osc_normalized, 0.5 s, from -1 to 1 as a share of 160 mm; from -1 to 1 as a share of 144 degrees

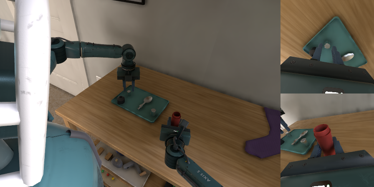R 538 23 44, 79 55 -25, 57 -82 0, 35. L 527 324 54, -1 0 -100, 76 -65 0, 32. Base. Camera 91 -214 593, 54 55 -64, 73 -68 2

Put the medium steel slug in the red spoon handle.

[0.000, 0.000, 0.000, 0.000, 0.000, 0.000, 0.54, 0.000, 0.001, -0.084, 0.000, 0.000, 0.000, 0.42, 0.000, 0.000, 0.000]
